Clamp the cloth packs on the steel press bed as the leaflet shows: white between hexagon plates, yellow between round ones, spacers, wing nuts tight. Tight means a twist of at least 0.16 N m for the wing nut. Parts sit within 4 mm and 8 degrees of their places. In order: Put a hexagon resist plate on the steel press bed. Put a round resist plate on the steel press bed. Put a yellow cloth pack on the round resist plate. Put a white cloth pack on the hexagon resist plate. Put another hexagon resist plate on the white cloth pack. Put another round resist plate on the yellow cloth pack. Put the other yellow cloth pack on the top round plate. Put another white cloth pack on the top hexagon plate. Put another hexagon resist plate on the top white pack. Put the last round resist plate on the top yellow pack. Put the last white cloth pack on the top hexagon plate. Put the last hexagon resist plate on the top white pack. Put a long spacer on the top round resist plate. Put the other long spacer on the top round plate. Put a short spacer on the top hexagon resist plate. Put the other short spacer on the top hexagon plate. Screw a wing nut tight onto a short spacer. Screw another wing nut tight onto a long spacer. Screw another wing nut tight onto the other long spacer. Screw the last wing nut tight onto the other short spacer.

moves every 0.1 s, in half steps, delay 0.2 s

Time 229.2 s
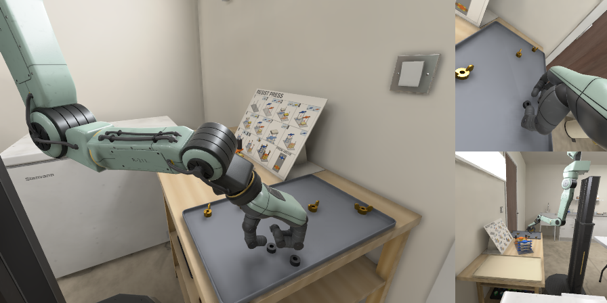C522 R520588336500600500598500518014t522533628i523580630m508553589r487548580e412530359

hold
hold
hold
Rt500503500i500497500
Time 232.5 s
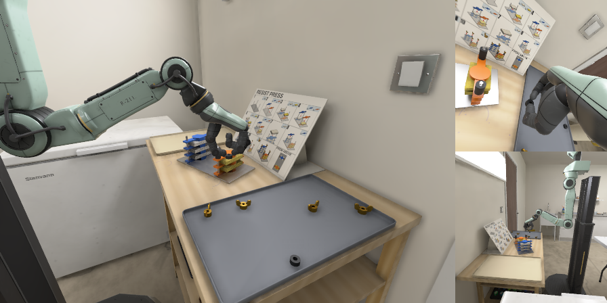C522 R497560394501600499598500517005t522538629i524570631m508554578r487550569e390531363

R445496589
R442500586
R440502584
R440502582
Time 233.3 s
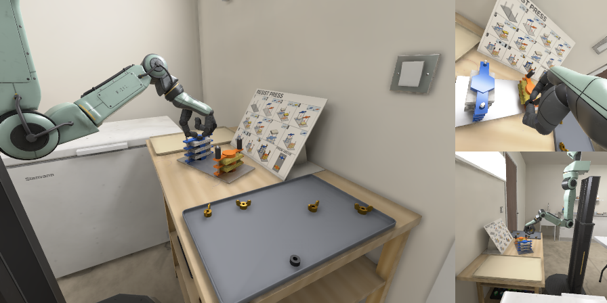C522 R473559429501600499598499517005t522538629i524570631m508554578r487550569e391530358

R449504561
R467502540
R483500521
R494500507
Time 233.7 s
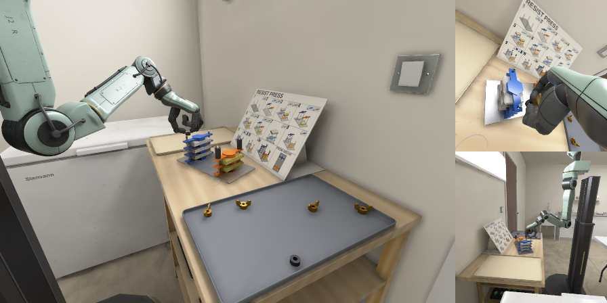C522 R459559446501600499598499518005t522538629i524570631m508554578r487550569e396531362

R500500502
hold
hold
hold
hold
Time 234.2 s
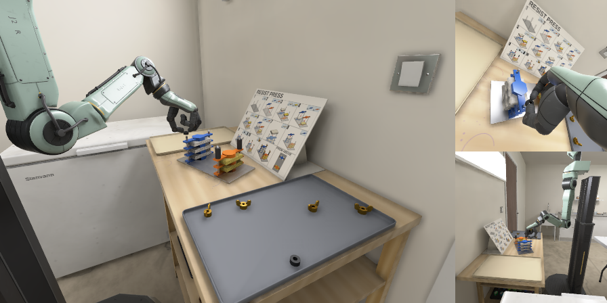C522 R458559448500600500598500518005t522538629i524570631m508554578r487550569e397531364

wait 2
R500502500
R500506502
R502508502
R502508500
R500508500
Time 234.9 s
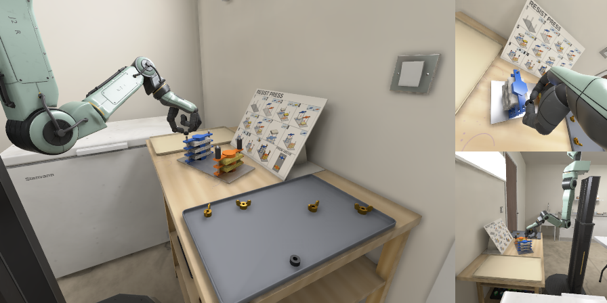C522 R458560448500600500598500518005t522538629i524570631m508554578r487550569e397531364

R500508500
R500506500
R500504500
hold
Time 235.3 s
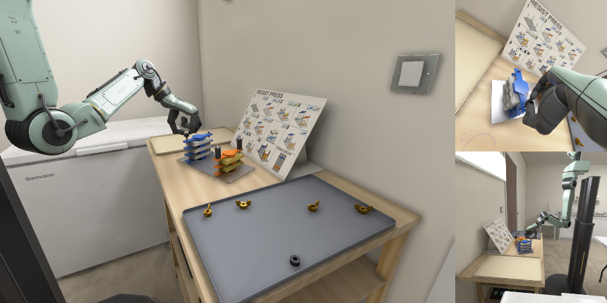C522 R458562448500600500598500518005t522538629i524570631m508554578r487550569e397531363

R500502500
hold
hold
R500508498
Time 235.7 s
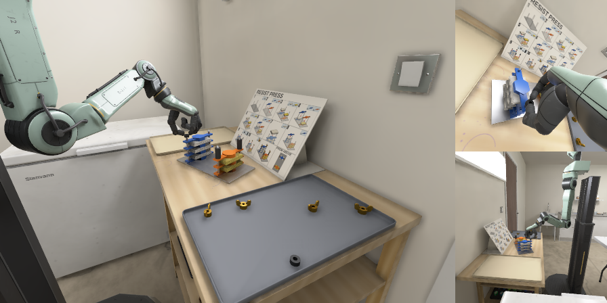C522 R458563448500600500598500518005t522538629i524570631m508554578r487550569e397531363

R500516498
R500516500
R500512500
R498506500
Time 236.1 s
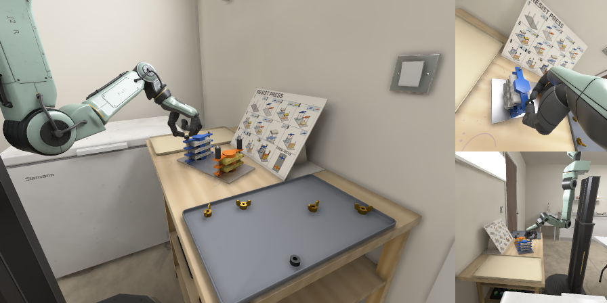C522 R458564448500600500598500518005t522538629i524570631m508554578r487550569e396531362

hold
R500500500
hold
Rt501503499i501497498
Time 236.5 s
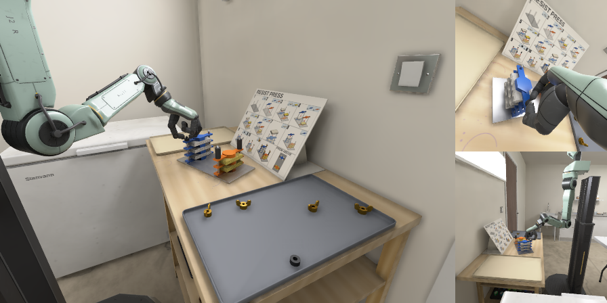C522 R458566448500600500598500518005t522538629i524570631m508554578r487550569e396531362

R500498500t500501500i500499500
Rt500499500i500501500
R500498500
Rt500498500i500502500
